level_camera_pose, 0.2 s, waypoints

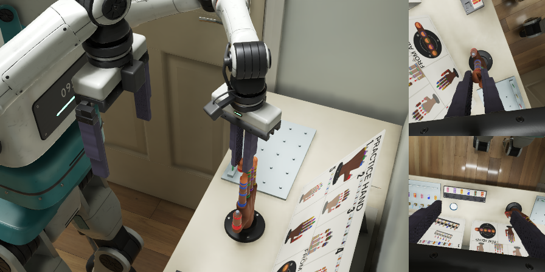R -134 617 616, 0 100 0, 40 0 92, 128. L 72 818 750, 0 100 0, -78 0 63, 16. Base. Camera 1094, 0 70 71, 100 1 0
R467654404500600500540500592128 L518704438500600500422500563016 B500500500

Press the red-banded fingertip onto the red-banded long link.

L517705433500600500424500565000
